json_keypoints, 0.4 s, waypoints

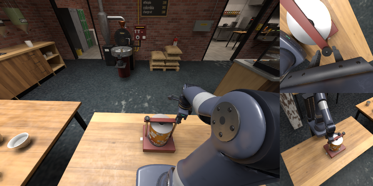R 379 -77 309, -1 0 -100, 94 -35 -1, 41. Base. Camera 25 156 815, 77 2 -64, 3 -100 0
{"arm": {"points": [380.1, -77.2, 429.0, 351.1, -66.1, 309.2, 407.8, -87.4, 308.8]}, "base": [0.0, 0.0, 0.000]}

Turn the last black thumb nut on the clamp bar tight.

{"arm": {"points": [380.5, -76.1, 429.1, 370.7, -81.7, 309.2, 388.5, -71.2, 309.0]}, "base": [-0.2, 0.0, 0.000]}
